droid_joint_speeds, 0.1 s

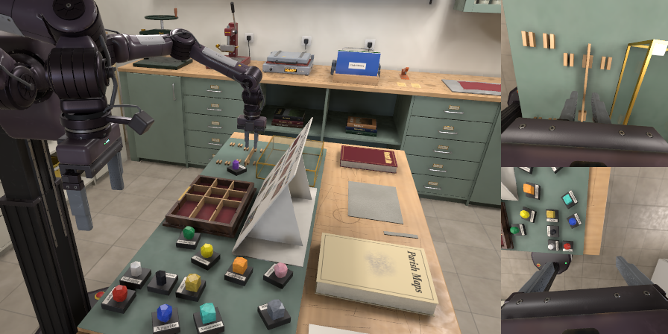R joints 0 135 -7 104 -71 42 108, 388 -475 345, 0 0 -100, 0 -100 0, 110. L joints 92 46 -120 58 -65 16 6, 563 434 64, 0 0 -100, 99 -16 0, 24. Torso joints 818. Base. Camera 668 -970 673, -7 89 -45, 100 9 2

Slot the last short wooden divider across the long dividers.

[0.01, 0.00, -0.01, 0.01, 0.00, 0.00, 0.00, 0.00, -0.24, -0.10, 0.02, -0.18, 0.18, 0.01, 0.00, 0.78, 0.000, 0.000, 0.000, 0.00]
